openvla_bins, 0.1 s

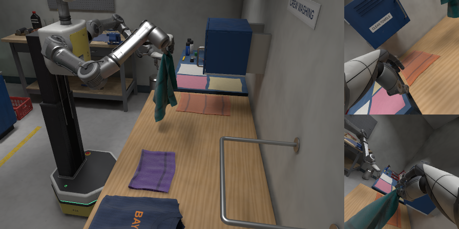R -29 -340 1453, 11 50 86, 21 -86 47, 0, tips 18 48 132, 30 61 136, 7 62 137, -11 53 132. L -69 -345 2052, 30 89 35, -85 8 52, 50, tips 13 -18 134, 25 -84 135, 7 -84 135, -12 -84 131. Base. Camera 1749, 1 -86 -51

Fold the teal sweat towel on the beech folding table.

128 128 128 128 128 128 0 128 128 128 128 128 128 128 128 128 128 128 128 128 128 127 128 128 128 129 128 129 128 128 126 128 128 126 128 128 126 128 128 128 128
